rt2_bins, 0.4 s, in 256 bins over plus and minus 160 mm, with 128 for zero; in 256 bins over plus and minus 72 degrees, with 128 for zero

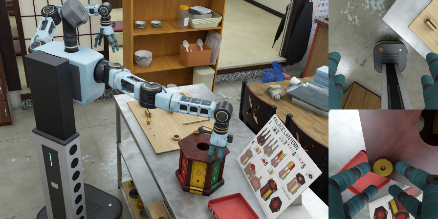R 6 -796 210, 0 0 -100, 99 15 0, 33, tips 18 -25 130, 19 24 131, -19 15 129, -19 -16 129. L 441 93 354, 0 0 -100, 0 -100 0, 112, tips 19 66 131, 19 -66 131, -19 -66 131, -19 66 131. Base. Camera -1130 -1135 1126, 76 40 -52, 49 -87 5

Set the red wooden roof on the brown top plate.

0 132 131 144 128 128 129 186 128 131 129 128 126 128 128 128 129 128 129 129 128 128 128 128 128 128 0 128 128 128 128 128 128 128 128 128 128 128 128 128 128 128
